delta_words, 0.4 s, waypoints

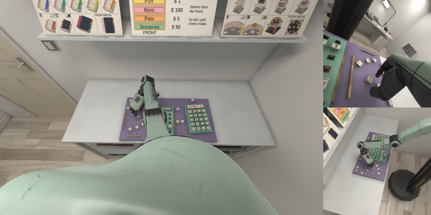R -181 844 483, -16 99 1, -55 -8 -83, 21, tips 19 28 149, 20 84 150, 8 53 90, -14 49 79. Base. Camera 1754, 0 85 53, 100 0 0

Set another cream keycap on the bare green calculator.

R left 2 down 27 near 15 tipaway 0 close 4t500504500i500496500m500500500r500500499 B500500500
